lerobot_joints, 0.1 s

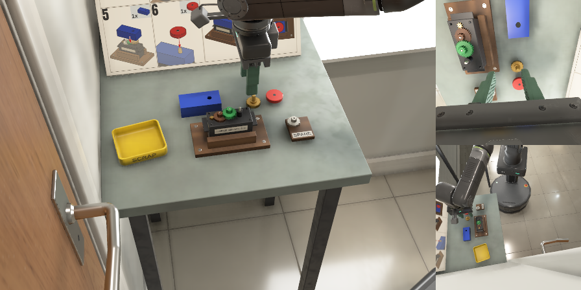R joints 14 53 52 0 75 -29, 676 -216 85, 0 0 -100, 27 -96 0, 41. Torso joints 371. Camera 633 517 739, 9 -65 -75, -99 -12 -2
{"j1.pos": 13.5, "j2.pos": 52.8, "j3.pos": 52.2, "j4.pos": -0.1, "j5.pos": 74.7, "j6.pos": -29.3, "grip.pos": 38, "t1.pos": 370.7}

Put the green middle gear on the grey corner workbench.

{"j1.pos": 10.0, "j2.pos": 52.3, "j3.pos": 50.1, "j4.pos": 0.0, "j5.pos": 77.5, "j6.pos": -25.8, "grip.pos": 38, "t1.pos": 370.6}
